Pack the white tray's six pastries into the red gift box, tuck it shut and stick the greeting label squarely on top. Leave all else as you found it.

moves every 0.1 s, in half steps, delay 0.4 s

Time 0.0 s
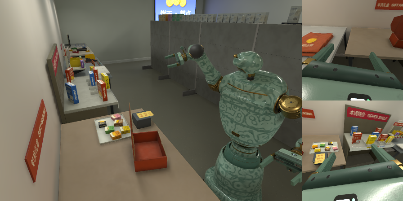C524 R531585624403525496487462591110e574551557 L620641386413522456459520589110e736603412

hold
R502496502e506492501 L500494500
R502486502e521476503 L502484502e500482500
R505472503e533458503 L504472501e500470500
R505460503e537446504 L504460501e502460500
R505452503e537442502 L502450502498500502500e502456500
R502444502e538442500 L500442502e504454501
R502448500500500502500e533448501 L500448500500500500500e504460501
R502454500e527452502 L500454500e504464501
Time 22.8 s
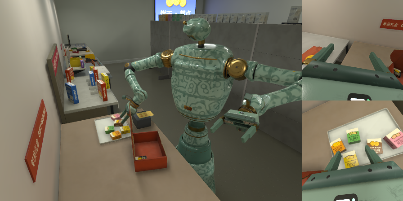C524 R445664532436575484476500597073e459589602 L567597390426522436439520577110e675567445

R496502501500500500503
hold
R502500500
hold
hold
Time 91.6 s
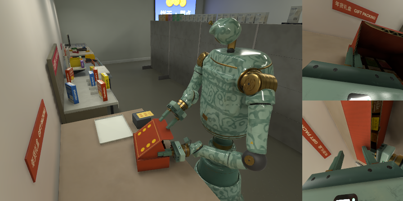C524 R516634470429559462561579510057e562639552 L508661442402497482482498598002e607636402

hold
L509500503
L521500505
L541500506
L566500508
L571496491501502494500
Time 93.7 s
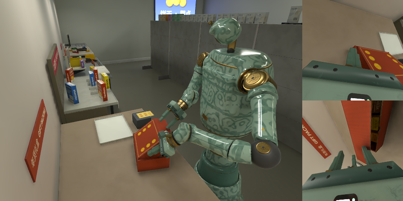C524 R516634470429559462561579510057e562640552 L494649428427567514496476597000e590603374

L450548583513510466500
L472562577510508472500
L488566569507506479500
L499552545504502487500
L502530526503500493500
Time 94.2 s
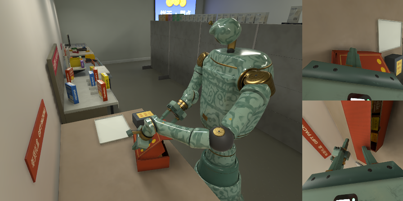C524 R516634470429560462561579510057e562640552 L475657448456585531496464593000e561601395

L502514510502500498500
L502504502
hold
hold
hold
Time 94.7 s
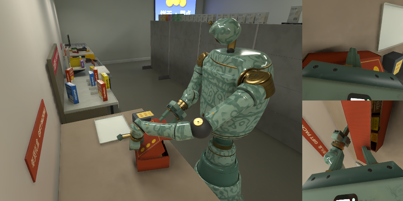C524 R516634470429560462561579510057e562640552 L471670463473588538494459591000e551605416

L506498499
L510496498500498500500
R497506496 L512496498
R497512492 L512498498500498500500
R493520493 L508500499
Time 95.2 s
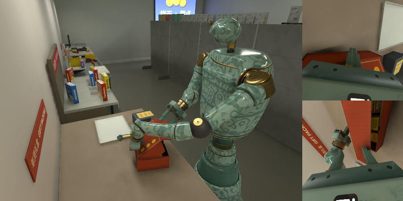C524 R516634470429559462561579510057e562640552 L471671463473588538494459591000e551605416

R491526495 L506500501
R487530496
R483530497
R481530497
R482528499500500500495
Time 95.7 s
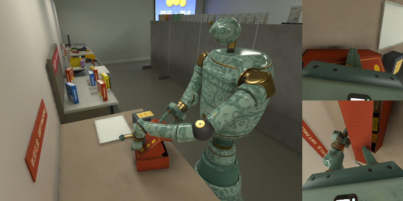C524 R515637469429560462561579510057e562639552 L473670463472588538493459591000e553605413

R484530499
R486532498500500502493
R490534500
R492534501500500502496
R498534500
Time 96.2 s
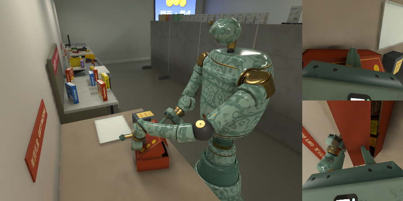C524 R512645468430560462561578510052e560639555 L473670463472588538493459591000e553605413

R502534502500500500493e498498510
R509532503e500500510
R510528502501500496500
R512520502502500486500
R514512502504500473518
